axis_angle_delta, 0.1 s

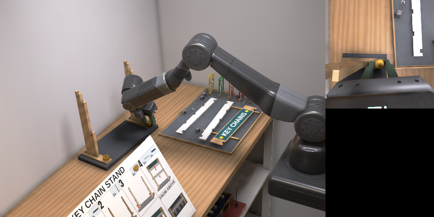R 746 -33 47, 0 -38 -93, -100 -3 1, 34. Base. Camera -242 1352 1107, 47 -72 -51, -86 -51 -8

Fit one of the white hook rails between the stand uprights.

position: 0.0 0.3 0.6
base: 0.0 0.0 0.0
